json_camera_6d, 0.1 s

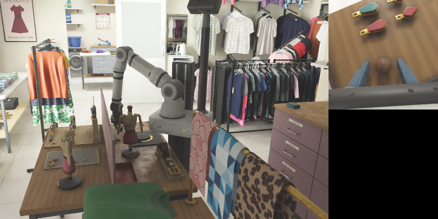R -325 134 2153, 3 69 73, 100 4 -7, 56. Base. Camera 786, 2 -96 -29
{"arm": {"position": [-0.325, 0.134, 2.153], "rotation": [0.076, -0.725, 0.684, 0.997, 0.037, -0.072], "gripper": 0.056}, "base": [0.000, 0.000, 0.000]}

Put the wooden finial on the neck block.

{"arm": {"position": [-0.325, 0.135, 2.153], "rotation": [0.077, -0.725, 0.685, 0.997, 0.038, -0.072], "gripper": 0.016}, "base": [0.000, 0.000, -0.001]}
